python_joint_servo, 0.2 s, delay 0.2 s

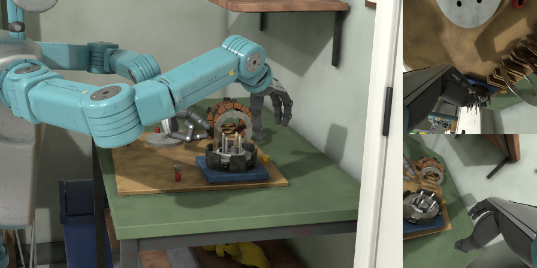R joints 116 80 -82 91 104 -62 -17, 585 -437 157, 15 7 -99, 88 44 17, 70, tips 15 4 124, 21 89 125, 4 89 125. L joints 101 4 -87 96 60 -51 -113, 548 -193 86, 68 -72 -16, 40 18 90, 0, tips 15 -36 124, 16 -58 126, 7 -43 73. Torso joints 138. Base. Camera -154 -1614 561, 42 86 -29, 90 -44 1
right.servo_j([2.026, 1.404, -1.423, 1.589, 1.821, -1.080, -0.292])
right.gripper.move(0.070)
right.move_thumb(0.015, 0.004, 0.124)
right.move_index(0.021, 0.089, 0.125)
right.move_middle(0.004, 0.089, 0.125)
left.servo_j([1.770, 0.072, -1.513, 1.680, 1.043, -0.890, -1.969])
left.gripper.move(0.000)
left.move_thumb(0.015, -0.036, 0.124)
left.move_index(0.016, -0.058, 0.126)
left.move_middle(0.007, -0.043, 0.073)
torso.move(0.138)
base.move(0.000, 0.000, 0.000)

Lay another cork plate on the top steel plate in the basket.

right.gripper.move(0.071)
left.servo_j([1.729, 0.120, -1.427, 1.722, 1.050, -0.944, -1.719])
left.gripper.move(0.001)
left.move_thumb(0.015, -0.035, 0.124)
left.move_middle(0.007, -0.043, 0.074)
